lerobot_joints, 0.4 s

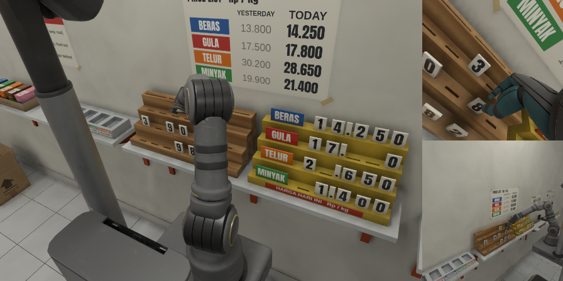R joints -11 18 33 106 -60 43 84, 473 253 992, 6 0 -100, 100 -6 6, 6, tips 12 26 104, 13 53 106, 6 37 62. Torso joints 542. Base. Camera -283 -259 1585, 67 46 -57, 51 -86 -9
{"j1.pos": -10.8, "j2.pos": 17.8, "j3.pos": 33.2, "j4.pos": 106.2, "j5.pos": -60.3, "j6.pos": 42.9, "j7.pos": 84.5, "grip.pos": 8, "thumb_x.pos": 12.1, "thumb_y.pos": 25.9, "thumb_z.pos": 104.5, "index_x.pos": 12.7, "index_y.pos": 53.0, "index_z.pos": 105.9, "middle_x.pos": 5.6, "middle_y.pos": 36.6, "middle_z.pos": 62.0, "t1.pos": 542.0, "forward.pos": 0.0, "left.pos": 0.0, "turn_left.pos": 0.0}

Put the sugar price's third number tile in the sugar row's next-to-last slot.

{"j1.pos": -12.3, "j2.pos": 19.9, "j3.pos": 31.5, "j4.pos": 107.8, "j5.pos": -64.5, "j6.pos": 41.3, "j7.pos": 89.2, "grip.pos": 1, "thumb_x.pos": 13.1, "thumb_y.pos": 31.9, "thumb_z.pos": 104.5, "index_x.pos": 14.0, "index_y.pos": 43.5, "index_z.pos": 105.6, "middle_x.pos": 5.5, "middle_y.pos": 36.6, "middle_z.pos": 62.0, "t1.pos": 542.0, "forward.pos": 0.0, "left.pos": -0.1, "turn_left.pos": 0.0}
